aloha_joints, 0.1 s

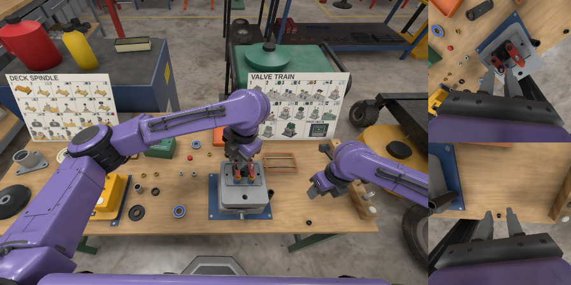R joints 101 87 61 130 -75 -91 -125, 365 -332 122, 0 0 -100, 27 -96 0, 31. L joints 78 8 104 95 -54 -129 -98, 416 -65 233, 0 0 -100, -75 -66 0, 24. Torso joints 808. Base. Camera 125 1 715, 60 1 -80, 1 -100 0
[1.368, 0.138, 1.814, 1.660, -0.940, -2.260, -1.702, 0.26, 1.765, 1.527, 1.065, 2.268, -1.300, -1.583, -2.187, 0.33, 0.808, 0.000, 0.000, 0.000]

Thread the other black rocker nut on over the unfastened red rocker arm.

[1.415, 0.225, 1.809, 1.646, -0.911, -2.232, -1.546, 0.53, 1.698, 1.637, 0.992, 2.366, -1.472, -1.505, -2.197, 0.33, 0.809, 0.000, 0.000, 0.000]
